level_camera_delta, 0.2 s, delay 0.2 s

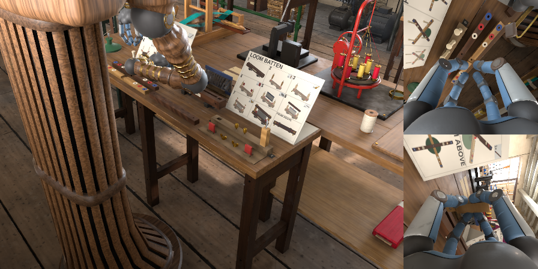R -114 811 1821, 72 23 66, 66 -53 -53, 26, tips 0 -23 174, 19 -12 173, -3 22 174, -17 14 172. L -353 729 1906, 0 100 0, 55 0 -83, 23, tips 0 22 179, 21 0 178, 0 -21 178, -21 0 178. Base. Camera 1821, 1 57 82, 100 -1 0

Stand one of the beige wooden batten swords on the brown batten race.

R501511500505502504485t498527481i471531478m522470478r522466484 L500500500500500500501t500500500i500500500m500500500r500500500 B500500500
